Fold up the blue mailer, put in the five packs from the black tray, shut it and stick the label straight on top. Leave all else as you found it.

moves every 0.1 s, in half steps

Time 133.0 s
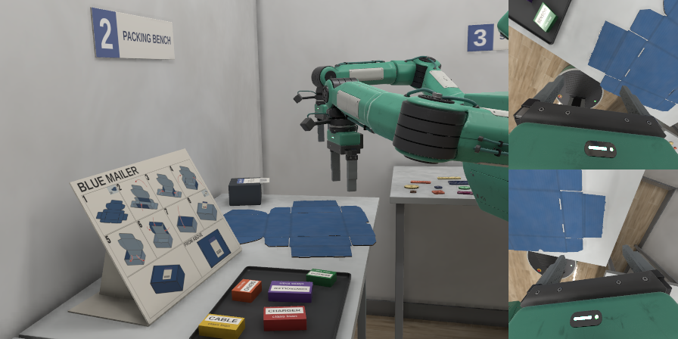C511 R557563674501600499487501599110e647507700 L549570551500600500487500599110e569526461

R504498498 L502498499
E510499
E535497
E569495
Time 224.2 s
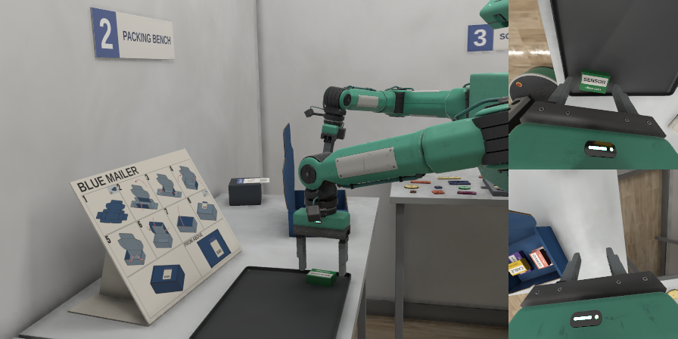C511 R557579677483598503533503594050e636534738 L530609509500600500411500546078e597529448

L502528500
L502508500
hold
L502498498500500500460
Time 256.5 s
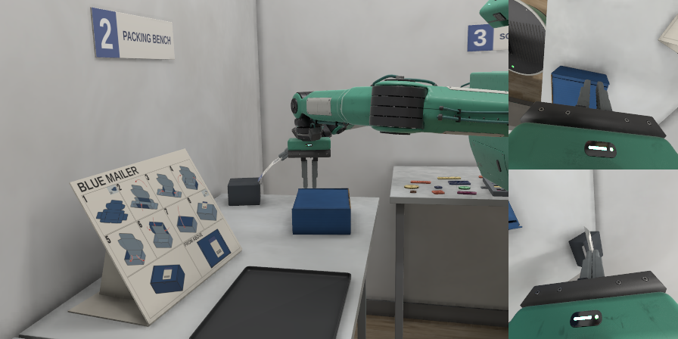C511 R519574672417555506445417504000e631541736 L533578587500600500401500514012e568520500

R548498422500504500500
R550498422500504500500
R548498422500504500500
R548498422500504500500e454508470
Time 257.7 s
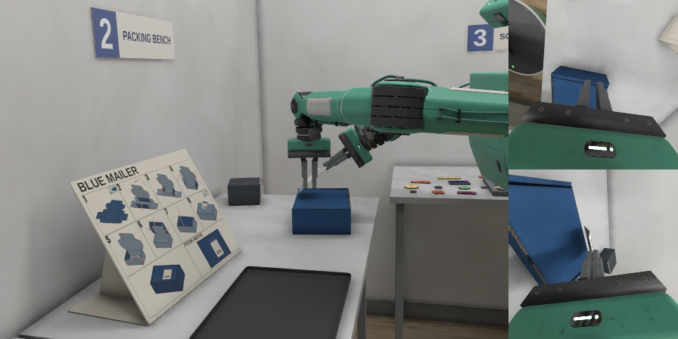C511 R549573624417555513446416509000e601549711 L533579586500600500401500514012e568520500

R524514466
R516524484
R514530494
R516530496
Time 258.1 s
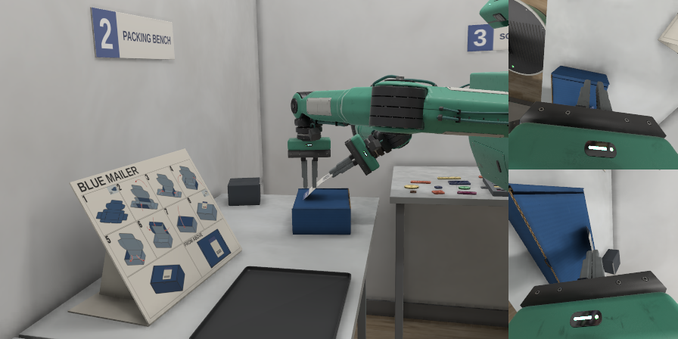C511 R553579621418555513446417509000e598552706 L533578587500600500401500514012e568520500

R516530496
R516532496
R514532498500502500500
R512532498
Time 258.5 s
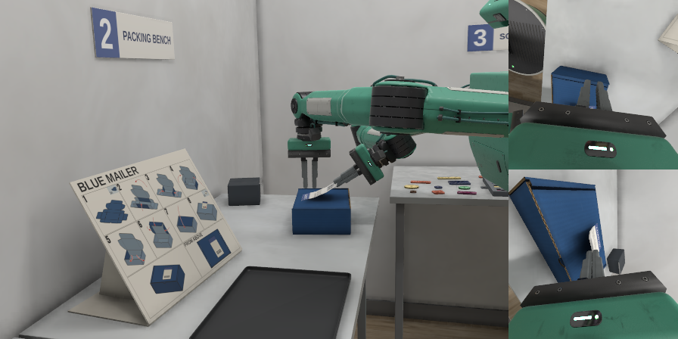C511 R556586620418555514446417509000e599557705 L533578586500600500401500514012e568520500

R510534498e504514498
R508532498
R506518500
R504504500
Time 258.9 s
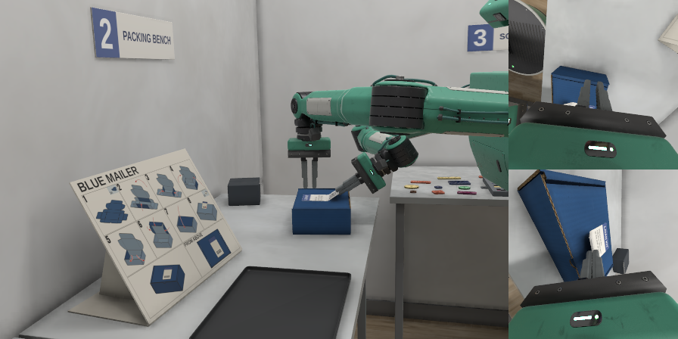C511 R557592620418555514446416509000e600560705 L533578586500600500401500514012e568520500

hold
hold
L508510548
L514522598500502500500
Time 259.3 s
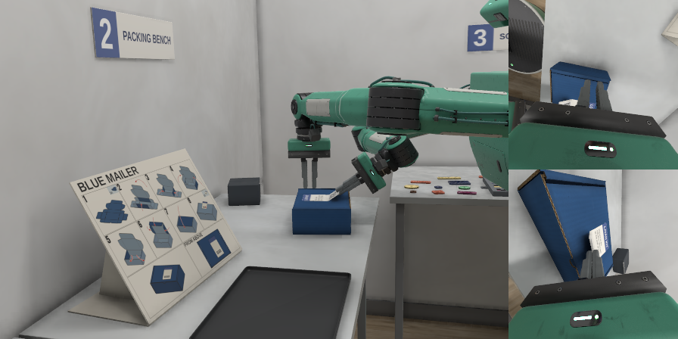C511 R557591620418555514446416509000e600560705 L534580593500600500401500514012e567520503

L519528622500504500500
L517526618
L514526606500502500500
L514526590
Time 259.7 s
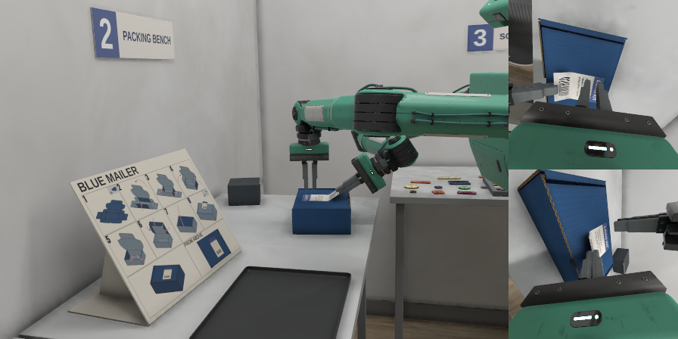C511 R557592620418555514446417509000e599560705 L537586618501600499401501516012e565524527

L510534556502502502500
L506542526
L502540506
R502498496500500500512 L502530500
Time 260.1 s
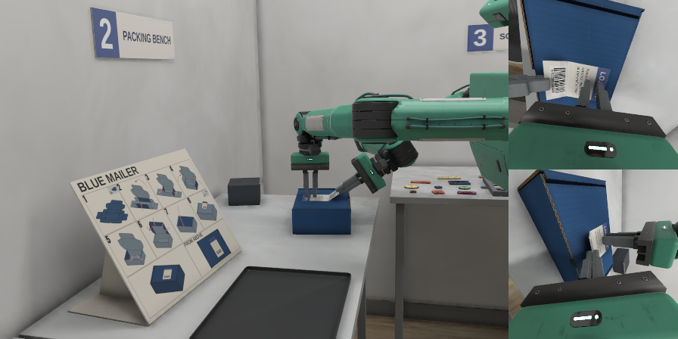C511 R557592620418555514446417509002e600560705 L538595623500600500401500516012e565529535

R502496498500500498500 L502516498
R502494498500498494500
R502494498498498492500
R506492496498500492500
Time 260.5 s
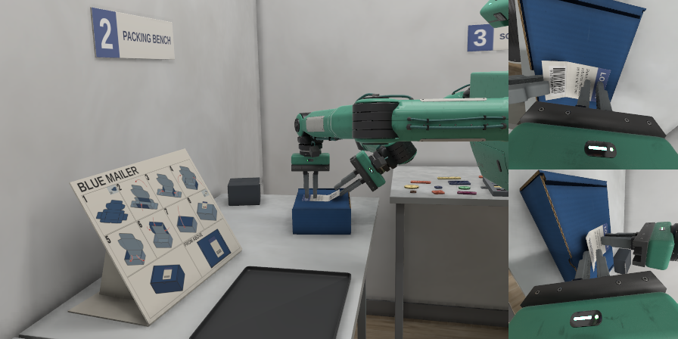C511 R557591620420559513442419510012e600559705 L538595623499600500401499516012e565530535

R518488496498500486500
R532480496496500478500
R532480506496500476500
R528480524496500476500 L502506498
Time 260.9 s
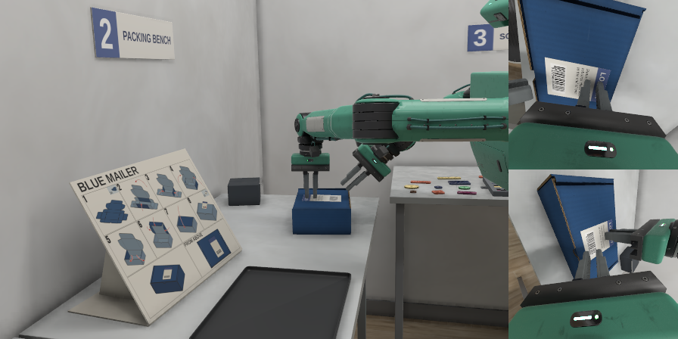C511 R562588620429569512432428511012e599557706 L538595623499600500401499516012e565530535

R528472556496500472500 L508492496
R532464588496500466500e566452586 L518476496
R534460602494500462500 L538472494
R532462604494500462540 L550484490
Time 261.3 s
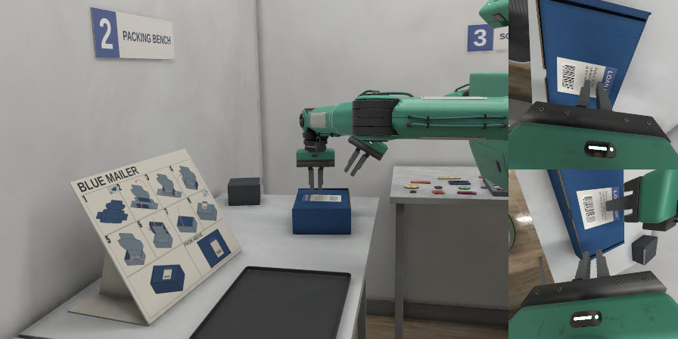C511 R569581637448585509416447514012e613549722 L542592623500600500401500517012e565528533

R514474606494500464540 L540502490
R494490608494500464540 L520514494
R480498610496500466528 L508522498
R476502610496500468500 L504520498
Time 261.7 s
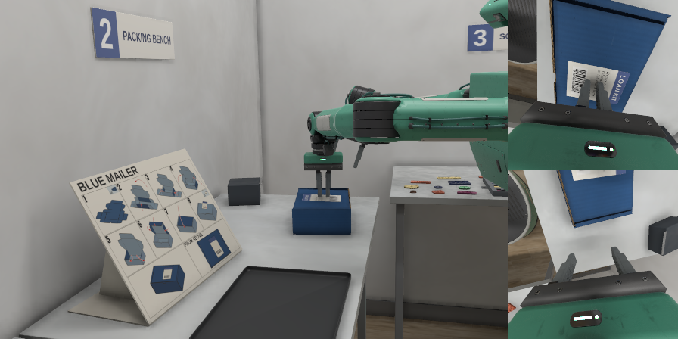C511 R568578664475597504405475515070e632543736 L547595622500600500401500516012e565529531

R478502608496502468500 L508496496
R480500602496502470500 L518474494
R488498562498500482500 L536474492
R496498520 L548486490
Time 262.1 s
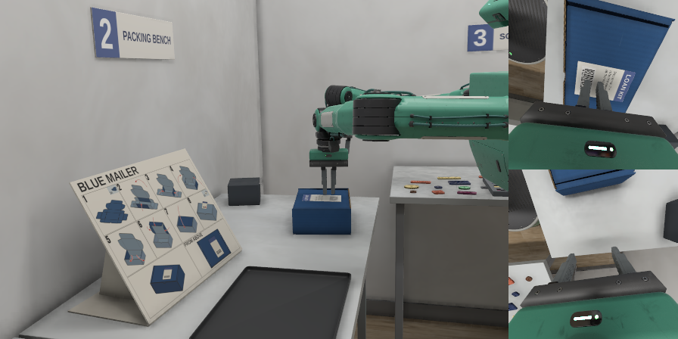C511 R564579681492600501402492516070e639541739 L553592621500600500401500517012e565527529

L540502492
R502498496502500500500 L522514494
L508522498
L502522498
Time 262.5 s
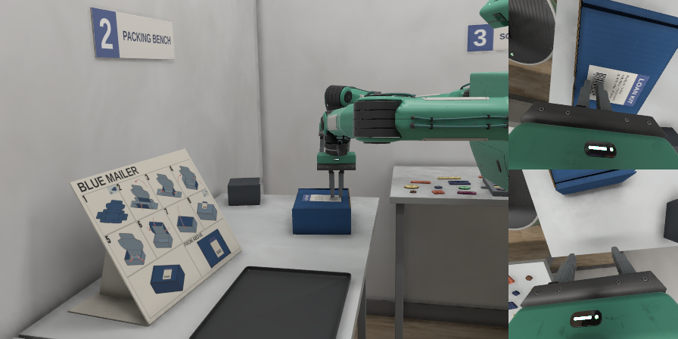C511 R564579681492600501402492516070e638541739 L556595620500600500401500516012e565528528

L502514498
hold
hold
hold
hold
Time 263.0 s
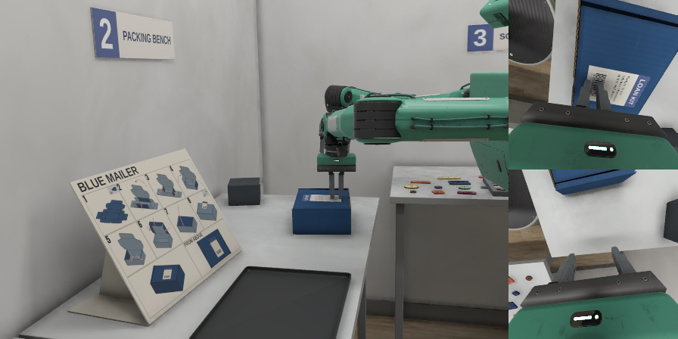C511 R564579681492600501402492516070e638541739 L556595620499600500401499516012e565529528

R500498492 L500480488500500498540e500486496
R498498484 L494458476500500498540
R496500476 L480460454500500500540
R492502466500500498500 L470478434500500500532
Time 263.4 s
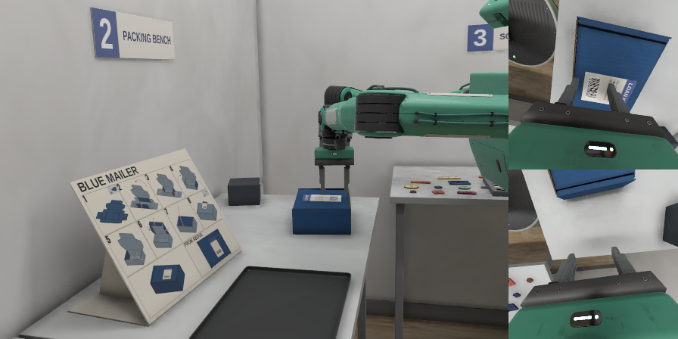C511 R563579678493600501402492516070e636542738 L553589614500600500401500516066e565525523

R480512442500500496500e442506470 L456490418
R466522418498500494500e422514456 L450492410
R462526408498500492500e414518446 L456496418
R464528410498500492500 L468502436
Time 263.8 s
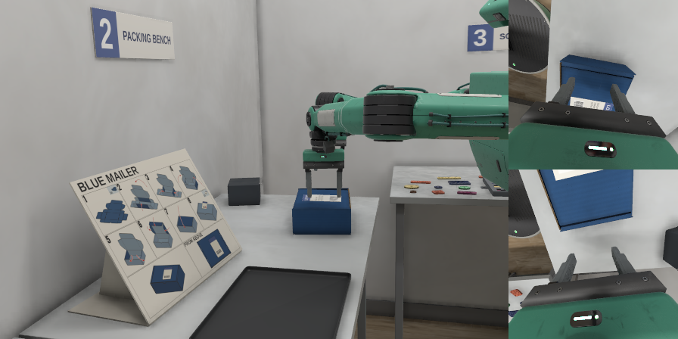C511 R556584660498600500401498516070e621544729 L543589596500600500401500516070e566524507

R472526426500500494500 L482520462
R480526448500500496500 L494532484
R490534470 L500524496
R496540488 L502508498
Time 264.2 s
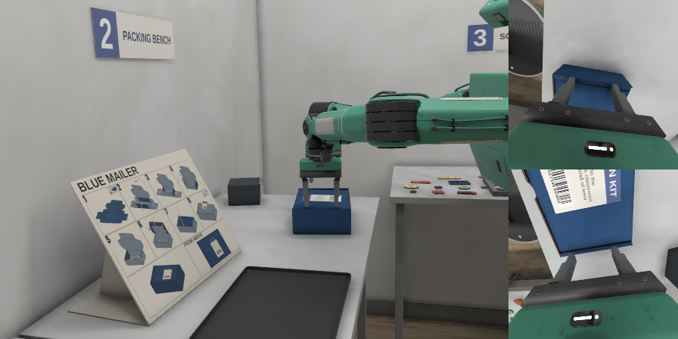C511 R552591651501600500401501516070e611548721 L541594593500600500401500517070e566527504

R500534496 L502506498
R502524498 L502514498
R502520498 L502520498
R502522500 L502524498
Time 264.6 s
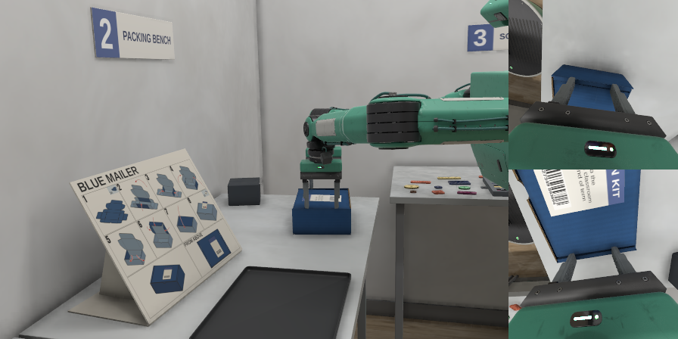C511 R552595650500600500401500516070e611551721 L542595593500600500401500516070e566528503

R502522500 L502526498
R502522500
hold
hold
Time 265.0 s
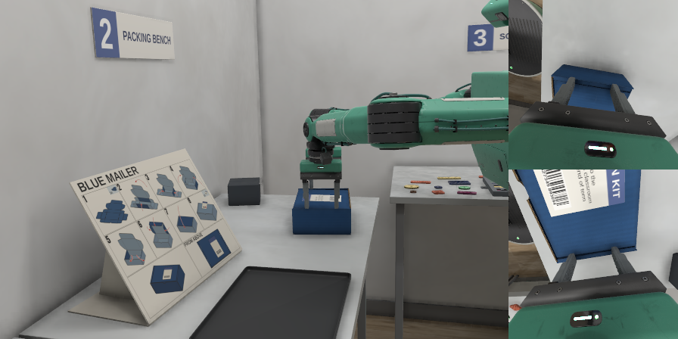C511 R552595650501600500401501516070e611551720 L542595593500600500401500517070e566528504

hold
R504476504 L502478494
R512432512500498502500 L506436484500500502500
R532414534502496508500 L518416458502502508500
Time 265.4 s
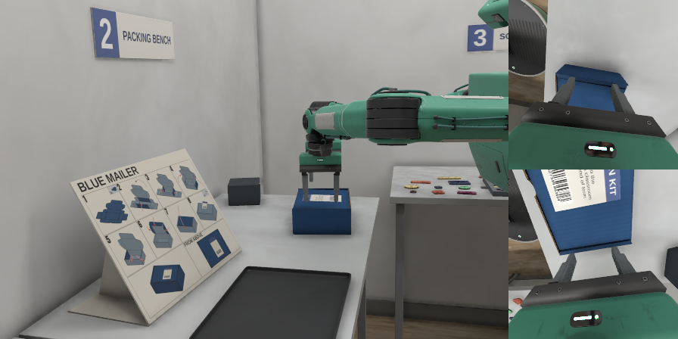C511 R552590652501600500401501515070e612549722 L541589592500600500401500516070e567525502

R556426558504496512500e560458554 L536428426502506512500
R566444574502494514500 L540444406502508514500e536464402
R568454584502492516500 L540452398500508516500
R570456586504492514500 L540456394500508516500
